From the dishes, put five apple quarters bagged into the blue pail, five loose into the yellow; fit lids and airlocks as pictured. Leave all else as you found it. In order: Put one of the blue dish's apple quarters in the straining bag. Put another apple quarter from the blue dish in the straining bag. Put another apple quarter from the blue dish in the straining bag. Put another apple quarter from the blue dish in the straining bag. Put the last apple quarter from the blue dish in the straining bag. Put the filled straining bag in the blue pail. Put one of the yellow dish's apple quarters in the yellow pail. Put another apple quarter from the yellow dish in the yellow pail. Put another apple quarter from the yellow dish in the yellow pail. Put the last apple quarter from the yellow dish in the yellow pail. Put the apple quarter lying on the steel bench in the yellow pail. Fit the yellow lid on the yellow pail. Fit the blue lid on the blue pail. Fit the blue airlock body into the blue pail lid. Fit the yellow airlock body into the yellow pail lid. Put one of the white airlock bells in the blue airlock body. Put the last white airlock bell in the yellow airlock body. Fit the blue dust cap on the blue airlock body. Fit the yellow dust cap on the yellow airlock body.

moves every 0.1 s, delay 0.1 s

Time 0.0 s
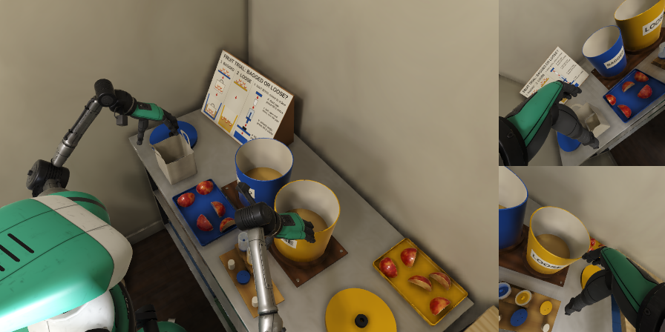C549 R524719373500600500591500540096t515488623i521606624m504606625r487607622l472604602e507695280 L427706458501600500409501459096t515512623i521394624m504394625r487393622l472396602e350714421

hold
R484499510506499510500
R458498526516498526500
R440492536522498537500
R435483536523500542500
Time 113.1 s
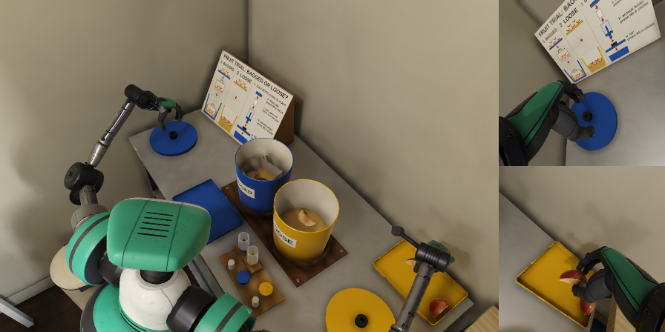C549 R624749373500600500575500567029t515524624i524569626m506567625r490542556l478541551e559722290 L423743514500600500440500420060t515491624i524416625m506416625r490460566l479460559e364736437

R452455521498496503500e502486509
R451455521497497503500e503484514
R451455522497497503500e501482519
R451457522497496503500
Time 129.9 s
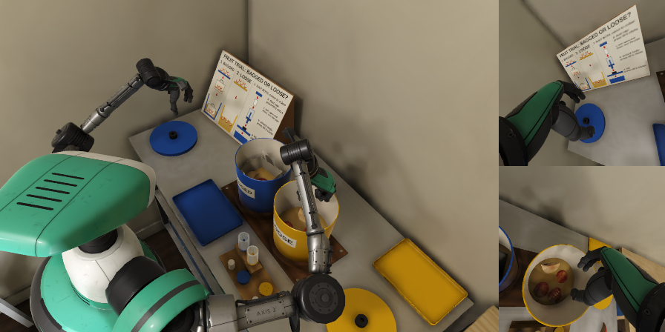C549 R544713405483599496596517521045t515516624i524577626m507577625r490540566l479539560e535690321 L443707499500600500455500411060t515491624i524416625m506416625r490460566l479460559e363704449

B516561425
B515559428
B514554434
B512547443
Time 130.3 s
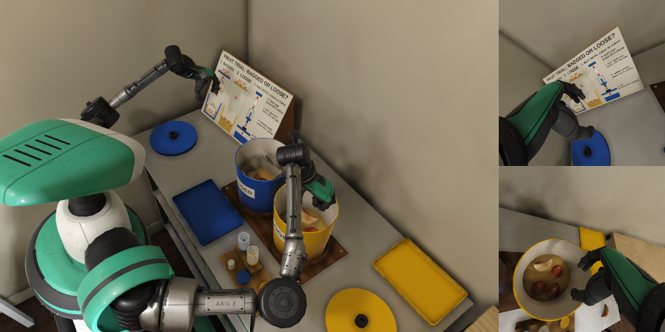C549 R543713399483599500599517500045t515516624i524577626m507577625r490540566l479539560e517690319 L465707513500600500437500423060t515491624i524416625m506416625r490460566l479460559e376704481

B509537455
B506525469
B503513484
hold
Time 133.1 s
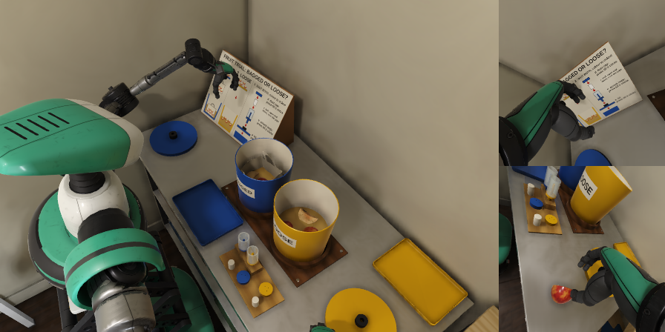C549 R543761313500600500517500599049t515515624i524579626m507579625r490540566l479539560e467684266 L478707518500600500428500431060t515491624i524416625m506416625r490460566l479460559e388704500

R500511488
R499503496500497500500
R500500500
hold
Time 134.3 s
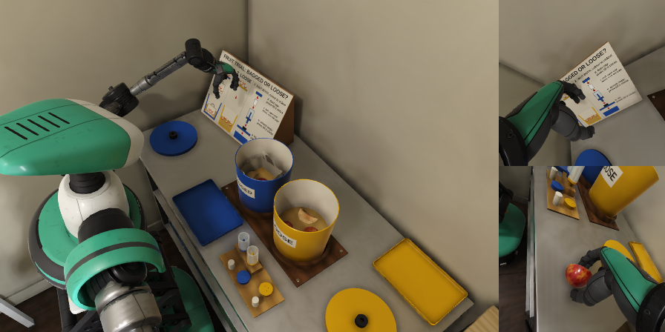C549 R543777307500600500507500600049t515515624i524579626m507579625r490540566l479539560e472692269 L478707518500600500428500431060t515491624i524416625m506416625r490460566l479460559e388704500

hold
R500500500
R500502500
R500503500500499500500
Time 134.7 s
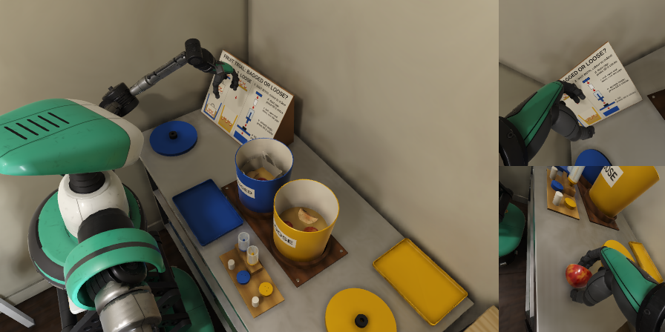C549 R543777307500600499507501600049t515515624i524579626m507579625r490540566l479539560e472692269 L478707518500600500428500431060t515491624i524416625m506416625r490460566l479460559e388704500

R500500500500500500500
Rm500501500
hold
hold
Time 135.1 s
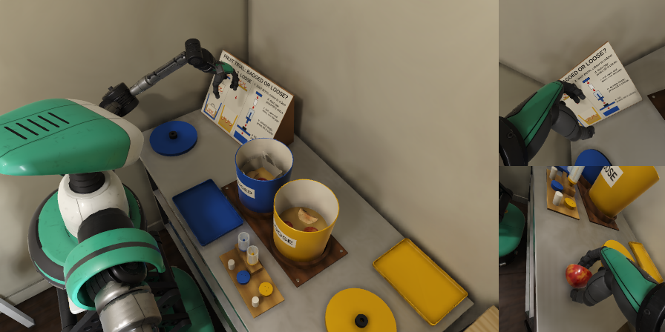C549 R543777307500600500507500600049t515515624i524579626m507579625r490540566l479539560e472692269 L478707518500600500428500431060t515491624i524416625m506416625r490460566l479460559e388704500

Rm499501501
hold
Rt500502500i500498500m500498500
Rt500508500i500492500m500493500
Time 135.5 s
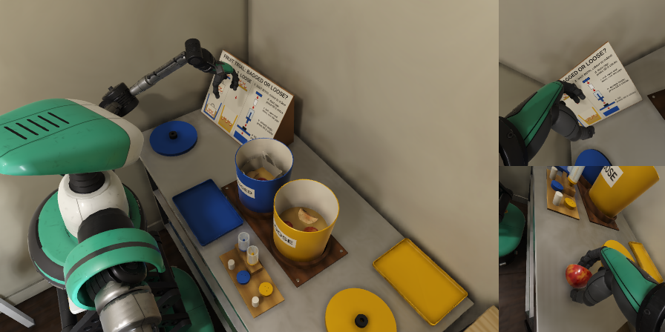C549 R543777307500600500507500600049t515515624i524579626m506579625r490540566l479539560e472692269 L478707518500600500428500431060t515491624i524416625m506416625r490460566l479460559e388704500

R500500500t500512500i500488500m500488500
Rt500511500i500488500m500488500
Rt500510500i500487500m500488500
Rt500502499i500498499m500499499
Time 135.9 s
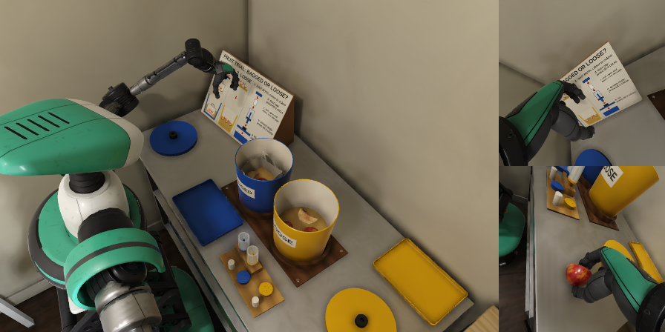C549 R543777307500600500507500600032t515522625i524569626m506569626r490540566l479539560e472692269 L478707518500600500428500431060t515491624i524416625m506416625r490460566l479460559e388704500

Rt501510497i499497498m500498498r500500498l500500498
Rt502518495i498496497m500496497r500500497
Rt502518495i499493498m500494497l501500497
Rt502517496i499490498m500492497r500500497
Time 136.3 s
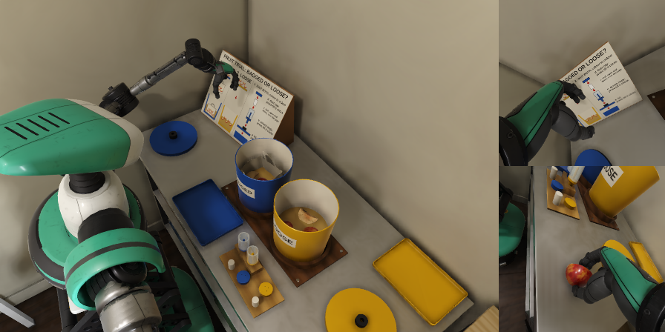C549 R543777307500600500507500600030t515524624i524569625m506569625r490540564l479539558e472692269 L478707518500600500428500431060t515491624i524416625m506416625r490460566l479460559e388704500

Rt501513497i499491498m500493498r500500497l501501497
Rt501511498i499493499m499494499
Rr500500497l500500498
R500498500l500500498
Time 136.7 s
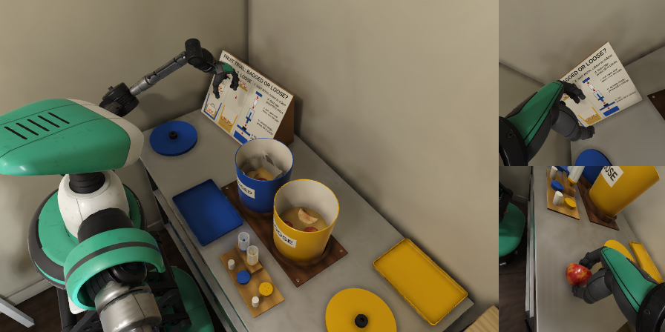C549 R543777307500600500507500600030t515524624i524569625m506569625r490540561l479540555e472692269 L478707518500600500428500431060t515491624i524416625m506416625r490460566l479460559e388704500

R500486500m500495498r500501497l500500498
R500471503
R500459518499500501500l500501498
R499453536498500501500
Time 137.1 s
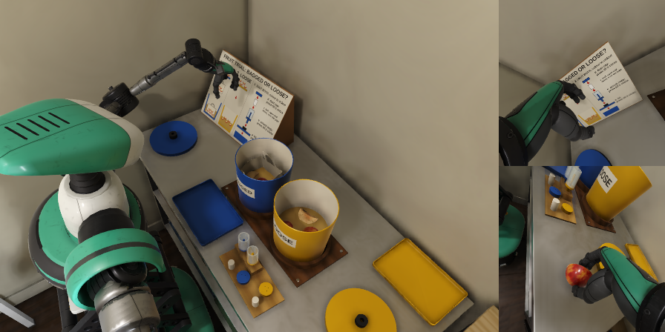C549 R543770308500600499507501600030t515523624i524569626m506569625r490541558l479540553e471689268 L478707518500600500428500431060t515491624i524416625m506416625r490460566l479460559e388704500

R499451547497500501500r499501499
R499452550497500500500
R499454551497501500500
R500454551497501500500r500501499l500501499
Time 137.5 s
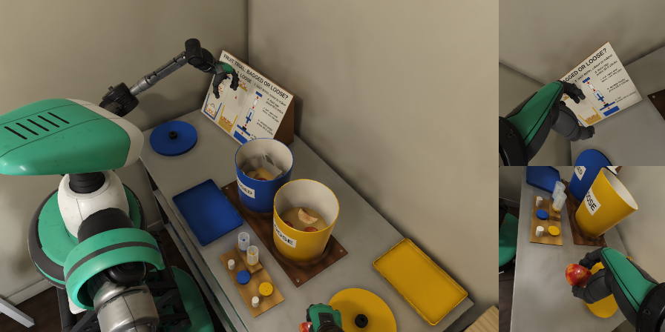C549 R543749328500600495507505600030t515523624i524569626m506569625r490542557l479541551e471687268 L478707518500600500428500431060t515491624i524416625m506416625r490460566l479460559e388704500

R500453551498501501500
R499453551498501501500
R499454552497500500500
R499455553497500500500e532504532
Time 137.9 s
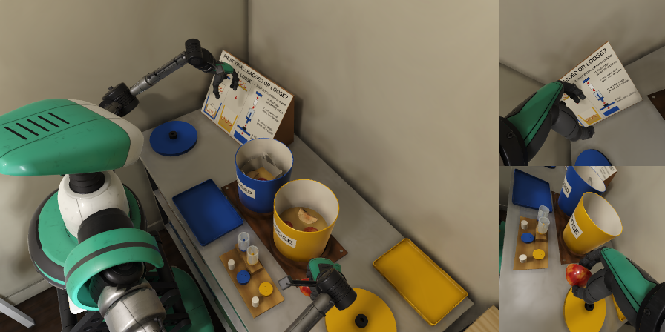C549 R542730349499600492508508599030t515523624i524569626m506569625r490542556l478542551e479690274 L478707518500600500428500431060t515491624i524416625m506416625r490460566l479460559e388704500

R499460556497501500500e534499538
R499467560497501500500
R498479564497500500500
R498488567497500500500
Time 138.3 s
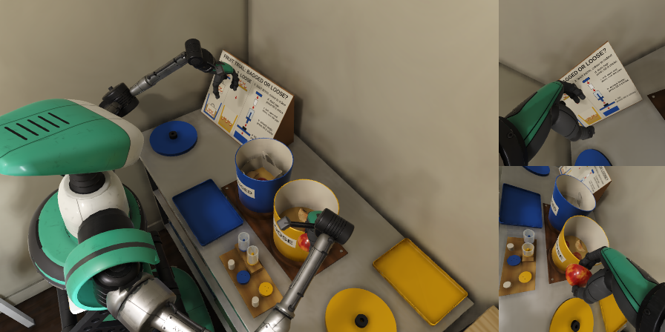C549 R541714373498599488509513599030t515523624i524569626m506569625r490542556l478542551e493691290 L478707518500600500428500431060t515491624i524416625m506416625r490460566l479460559e388704500

R498495569497501500500t500514497i499493498m500494498r500501500
R498500567498501499500t501516496i499492498e518494555
R498512554499500499500t501517496i499491498m500493498
R498525537499500499500
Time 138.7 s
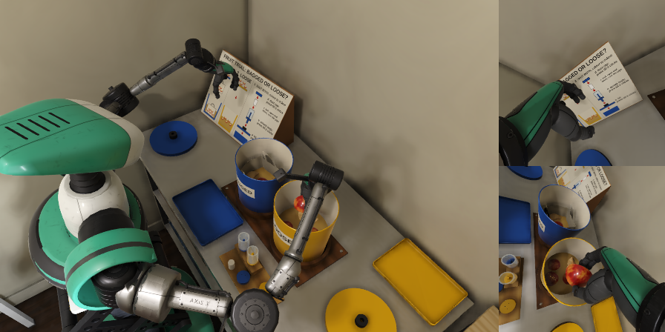C549 R540713401498599483509517598030t515523624i524569625m506569625r490543556l478542550e503690314 L478707518500600500428500431060t515491624i524416625m506416625r490460566l479460559e388704500

R499540518
R500551505
R500556499
R500554498t501514497i499492498m500494498
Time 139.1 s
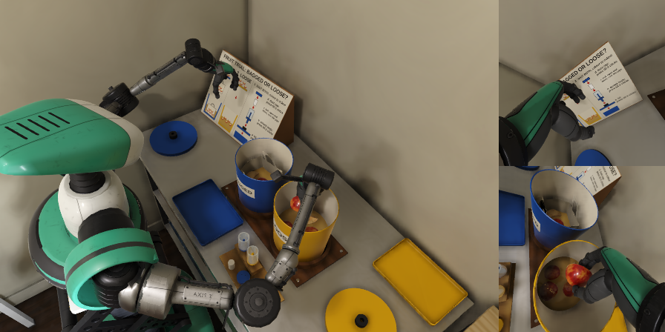C549 R540730408498598482510518598030t515524624i524569626m506569625r490543556l478542550e504695321 L478707518500600500428500431060t515491624i524416625m506416625r490460566l479460559e388704500

R500546499t501516496i499491498m499493498e496516495
R499537499t501517496e497511497
R499521499
R499508499t501514497i499492498m500494498
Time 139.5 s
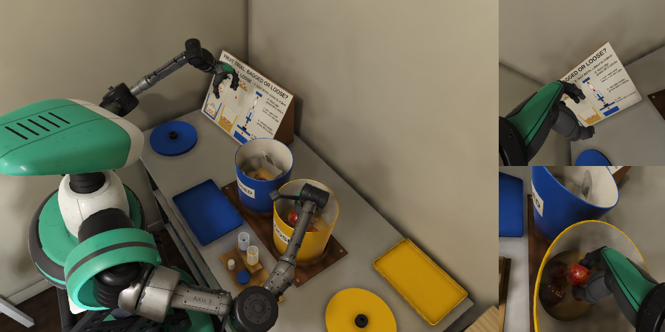C549 R540748408498598483509518598030t515524624i524569626m506569625r490543556l478542550e502702319 L478707518500600500428500431060t515491624i524416625m506416625r490460566l479460559e388704500

Rt501511497i499493498m500495498
R500499500
Rt501509498i500495499m500496499
Rt500504500i500498500m500499500
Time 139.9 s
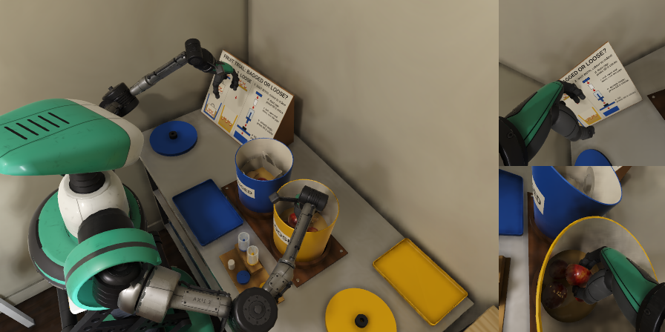C549 R540749408498599483510517598030t514523624i523568625m506569625r490543556l478542550e502703319 L478707518500600500428500431060t515491624i524416625m506416625r490460566l479460559e388704500

R500498500t500501500i500501500m500501500
Rt500499500i500501500m500501500
R500496500t500499500i500502500m500502500
R500486500t500498500i500502500m500502500
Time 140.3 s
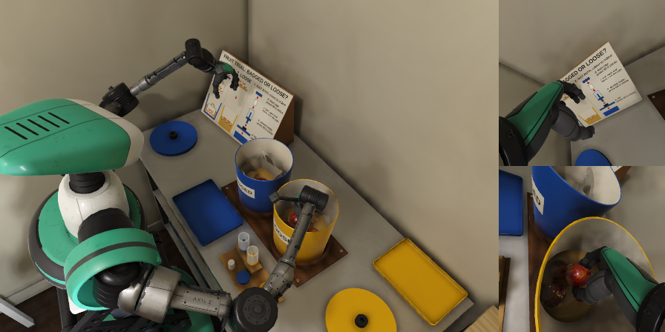C549 R540749408498599483510517598034t514522624i524570626m506570625r490543556l478542550e502703319 L478707518500600500428500431060t515491624i524416625m506416625r490460566l479460559e388704500

R500472500t500495500i500506500m500505500r500500501l500500501
R500456500i500507500m500506500r500498503l500498503
R501444500t501496500i500505500l501497504
R506440497501503500500r500498506l500499504
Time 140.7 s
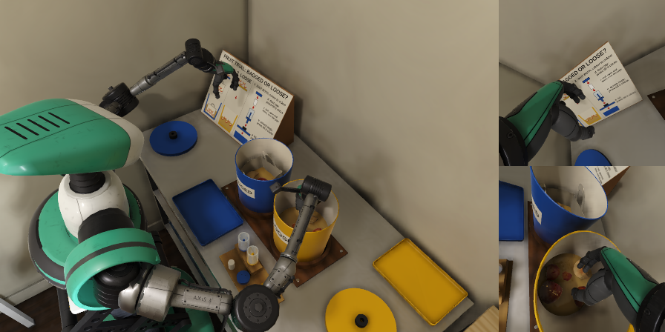C549 R540735408499599483510517598043t514517624i524576626m506576625r490542558l478541552e503699319 L478707518500600500428500431060t515491624i524416625m506416625r490460566l479460559e388704500

R514443491502508500500r500499505l500499503e503475500
R529458479504516499500r500500504l500500502e500481489
R543476469506522498500r500500502l501500502e498490482
R550495462507525498500r500500502e495500477
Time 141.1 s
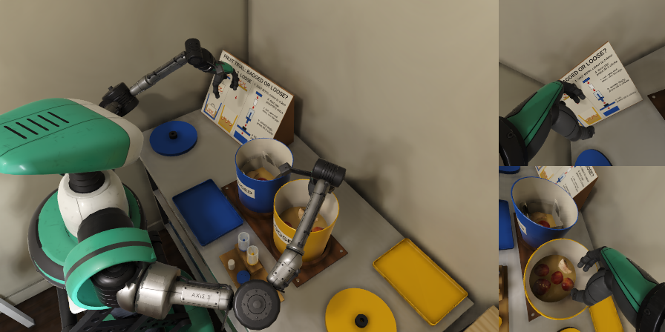C549 R548714402497599488525512596046t515516624i524577626m506577625r490541563l478539556e504690318 L478707518500600500428500431060t515491624i524416625m506416625r490460566l479460559e388704500

R549506460507524497500r500500502l500500502e494505477
R542517457506520496500l500500502e492508473
R533526455504515496500r500500501e490510472
R523536454502508498500e488512472
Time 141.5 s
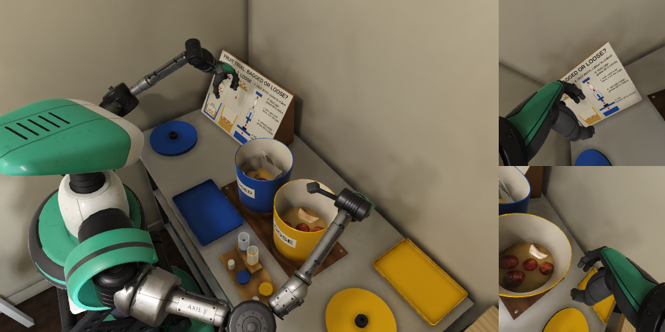C549 R568718386498600498554502584046t515516624i524577626m506577625r490541565l478539558e502691309 L478707518500600500428500431060t515491624i524416625m506416625r490460566l479460559e388704500

R517540455501503499500l501500501
R512545455
R511544456
R510545456
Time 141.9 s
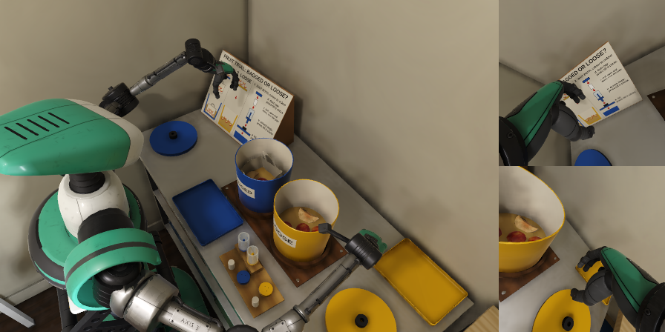C549 R575735367500600500559500581046t515516624i524577626m506577625r490540566l479539559e497696298 L478707518500600500428500431060t515491624i524416625m506416625r490460566l479460559e388704500

R510544456
R510544456
R510542459
R508534466
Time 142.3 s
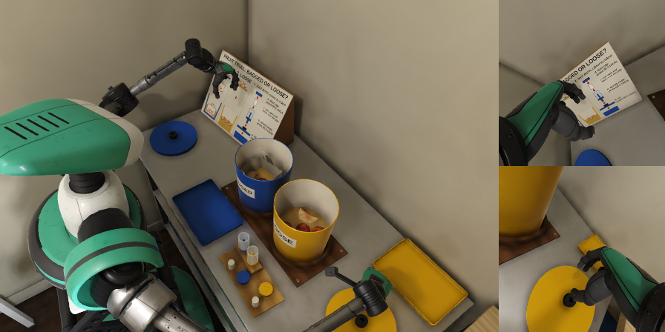C549 R580754348500600499559501581046t515516624i524577626m506577625r490540566l479539559e493702293 L478707518500600500428500431060t515491624i524416625m506416625r490460566l479460559e388704500

R506525476
R503513487
R501504496
R500500499500500500500
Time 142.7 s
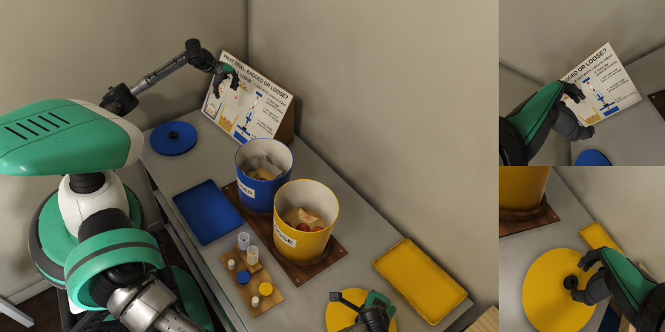C549 R582763340500600500559500581046t515516624i524577626m506577625r490540566l479539559e492705293 L478707518500600500428500431060t515491624i524416625m506416625r490460566l479460559e388704500

hold
hold
hold
hold
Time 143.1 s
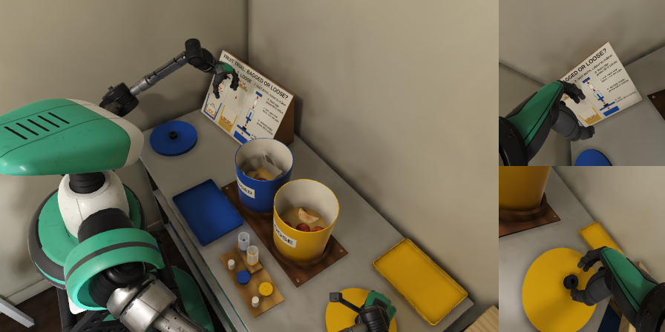C549 R582763340500600500559501581046t515516624i524577626m506577625r490540566l479539559e492705293 L478707518500600500428500431060t515491624i524416625m506416625r490460566l479460559e388704500

hold
hold
hold
hold
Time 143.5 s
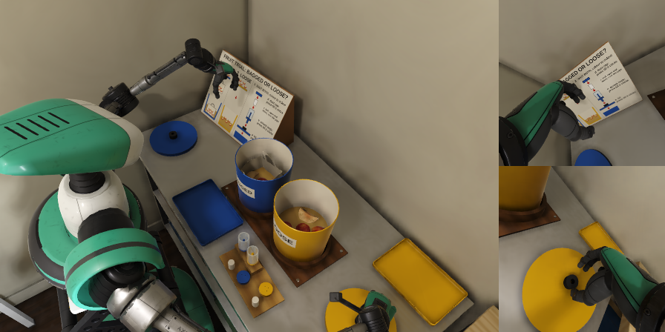C549 R582763340500600500559501581046t515516624i524577626m506577625r490540566l479539559e492705293 L478707518500600500428500431060t515491624i524416625m506416625r490460566l479460559e388704500

R500509500
R501519500
R501524500501500500500e501506506
R501521499
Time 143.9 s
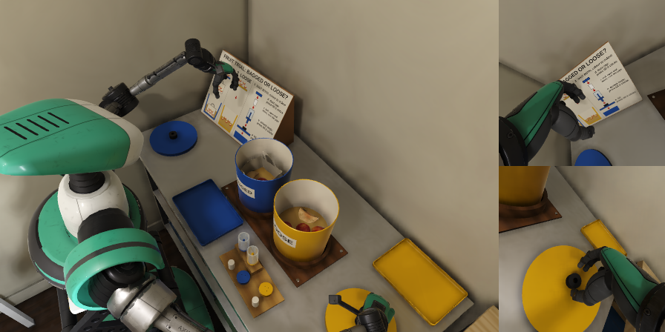C549 R583768340500600500559501581046t515516624i524577626m506577625r490540566l479539559e492707294 L478707518500600500428500431060t515491624i524416625m506416625r490460566l479460559e388704500

R501513499
hold
hold
hold
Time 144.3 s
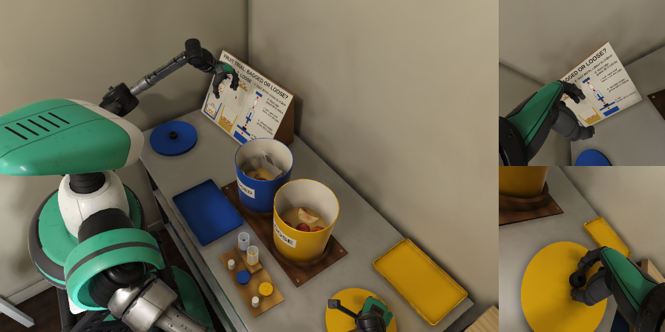C549 R583773339500600500559500581046t515516624i524577626m506577625r490540566l479539559e492708296 L478707518500600500428500431060t515491624i524416625m506416625r490460566l479460559e388704500

Rt500503500i500497500m500497500
Rt500508500i500491500m500492500
Rt500512500i500487500m500488500
Rt500511500i500487500m500488500
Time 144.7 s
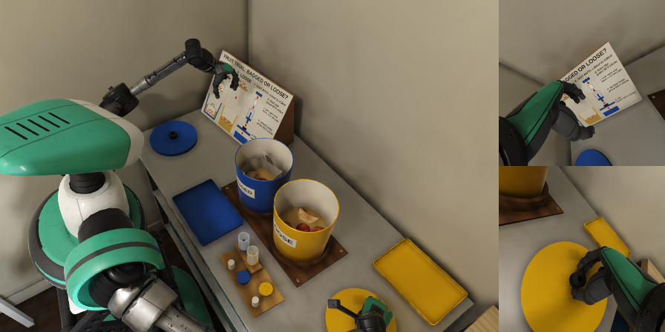C549 R583773339500600500559500581037t515520624i524572626m506572625r490540566l479539559e492708296 L478707518500600500428500431060t515491624i524416625m506416625r490460566l479460559e388704500

Rt500502499i500499499m500500499
Rt501507497i499498498m500501498r500500498l500500498
Rt501515495i499495497m500498497r500500497
Rt501516496i499493498m500495498l500500497
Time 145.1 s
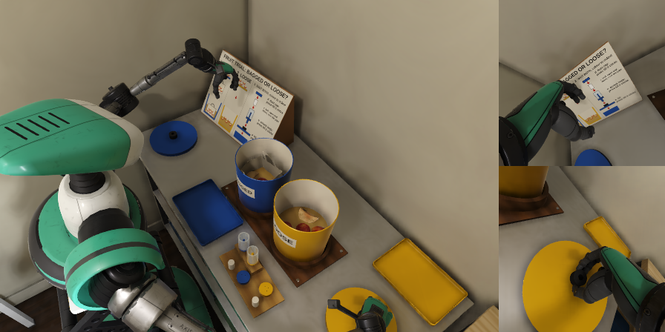C549 R583773339500600500559500581027t515525623i524568625m506567624r490540565l479539559e492708296 L478707518500600500428500431060t515491624i524416625m506416625r490460566l479460559e388704500

Rt501516496i499489497m500493498r500500497
Rr500500497l501500498
Rt501512498i499490498m500494499l501501498
Rt501509498i499492498m500496499r500500497l501501498
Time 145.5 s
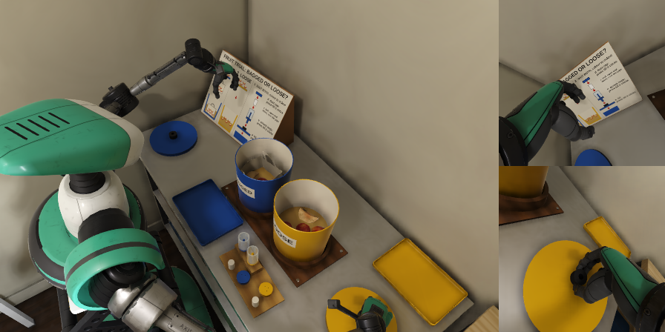C549 R583773339500600500559500581025t515527623i524567625m506566624r490540561l479539556e492708296 L478707518500600500428500431060t515491624i524416625m506416625r490460566l479460559e388704500

Rt502510498l500500498
R499497500r500500497l500500498 L498501500t500497500i500503500m500503500
R499485502i498493499l500500498 L489510502t500495500i500505500m500505500
R498470504 L478519505500501500500t500495500i500505500
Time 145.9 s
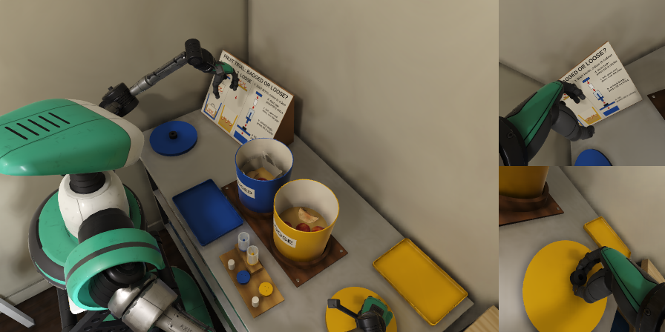C549 R583772340500600500559500581025t515526624i524567625m506566624r490540559l479540553e492708296 L478707518500600500428500431057t515489624i524417625m506417625r490460566l479460559e388704500

R496461508r499501498l500501499 L471525507t500495500i500505500m500505500
R494459512 L469527507500501500500t500496500i500502500m500502500e446475499
R494460514t502514496i499491497m500495498l500501499 L469528507t500499500i500502500m500502500e441448497
R495464513t502516496i499490497m500494498r500502499l500501499 L472524505499501500500t500496500i500503500m500502500e448421492
